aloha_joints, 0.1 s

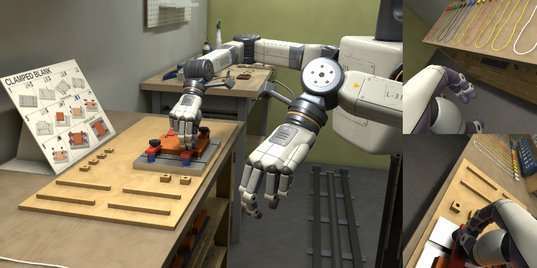R joints 94 57 -100 109 98 -44 -13, 528 -158 88, 2 4 -100, 50 87 4, 0, tips 29 55 114, 23 62 125, 7 63 124, -10 41 59, -21 41 54. L joints 88 81 -78 120 58 -85 71, 505 415 165, 4 0 -100, -85 -53 -3, 32, tips 15 -23 124, 23 -70 126, 6 -70 125, -10 -40 66, -22 -39 59. Torso joints 665. Base. Camera 752 1081 494, -20 -94 -29, -98 20 3
[1.527, 1.405, -1.353, 2.096, 1.014, -1.482, 1.237, 0.33, 0.015, -0.023, 0.124, 0.023, -0.070, 0.126, 0.006, -0.070, 0.125, -0.010, -0.040, 0.066, -0.022, -0.039, 0.059, 1.648, 0.999, -1.751, 1.897, 1.718, -0.769, -0.226, 0.00, 0.029, 0.055, 0.114, 0.023, 0.062, 0.125, 0.007, 0.063, 0.124, -0.010, 0.041, 0.059, -0.021, 0.041, 0.054, 0.665, 0.000, 0.000, 0.000]

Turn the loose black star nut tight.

[1.526, 1.397, -1.354, 2.089, 1.012, -1.483, 1.237, 0.33, 0.015, -0.023, 0.124, 0.023, -0.070, 0.126, 0.006, -0.070, 0.125, -0.010, -0.040, 0.066, -0.021, -0.040, 0.059, 1.641, 1.005, -1.751, 1.888, 1.729, -0.772, -0.249, 0.41, 0.017, 0.018, 0.124, 0.024, 0.073, 0.125, 0.006, 0.076, 0.125, -0.010, 0.040, 0.065, -0.021, 0.040, 0.057, 0.665, 0.000, 0.000, -0.001]
